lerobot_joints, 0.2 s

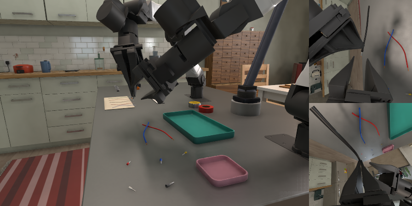R joints 42 43 52 56 65 -26, 421 93 116, 6 61 -79, -97 23 11, 3. L joints 12 -13 137 4 75 87, 407 138 127, 68 -41 -61, -59 17 -79, 34. Camera 460 591 205, -19 -95 -23, -98 20 -2
{"right_j1.pos": 41.6, "right_j2.pos": 42.6, "right_j3.pos": 51.7, "right_j4.pos": 55.9, "right_j5.pos": 65.0, "right_j6.pos": -26.3, "right_grip.pos": 5, "left_j1.pos": 12.0, "left_j2.pos": -12.5, "left_j3.pos": 137.4, "left_j4.pos": 4.0, "left_j5.pos": 75.1, "left_j6.pos": 87.2, "left_grip.pos": 45}

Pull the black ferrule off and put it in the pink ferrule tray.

{"right_j1.pos": 41.6, "right_j2.pos": 42.6, "right_j3.pos": 51.7, "right_j4.pos": 55.9, "right_j5.pos": 65.0, "right_j6.pos": -26.3, "right_grip.pos": 0, "left_j1.pos": 13.3, "left_j2.pos": -9.1, "left_j3.pos": 137.0, "left_j4.pos": 1.3, "left_j5.pos": 75.7, "left_j6.pos": 88.6, "left_grip.pos": 41}
